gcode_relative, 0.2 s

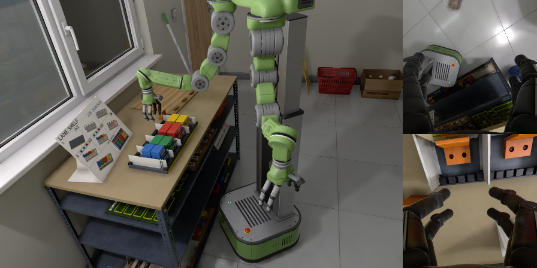R 484 -362 99, -2 3 -100, 70 71 1, 56, tips 18 -36 147, 18 36 147, -18 36 146, -18 -36 146. L 212 528 143, 0 0 -100, 97 26 0, 126, tips 18 74 147, 18 -74 147, -18 -74 147, -18 74 147. Base. Camera 667 1171 957, -24 -79 -56, -93 35 -10

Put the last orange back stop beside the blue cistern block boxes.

T1 G91 G1 X-25.0 Y-49.9 Z-2.4 A0.8 B0.8 C-1.2 S56.6
